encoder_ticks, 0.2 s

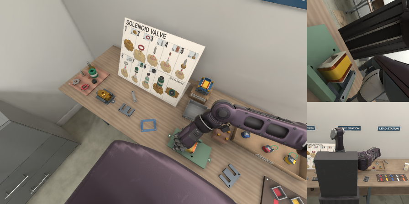R joints 77 36 -103 124 112 -61 -112, 250 -1 750, 0 43 -90, -100 1 1, 54, tips 12 -6 104, 13 85 105, 6 36 62, -8 35 55, -18 33 48. Torso joints 531. Base. Camera 107 33 1235, 42 26 -87, 53 -85 0
2924,2452,871,3461,3323,1360,775,54,12,-6,104,13,85,105,6,36,62,-8,35,55,-18,33,48,531,0,0,2048

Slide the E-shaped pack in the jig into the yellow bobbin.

2924,2452,872,3461,3324,1359,775,55,12,-6,104,13,84,106,6,37,62,-8,34,55,-18,32,50,531,0,0,2048
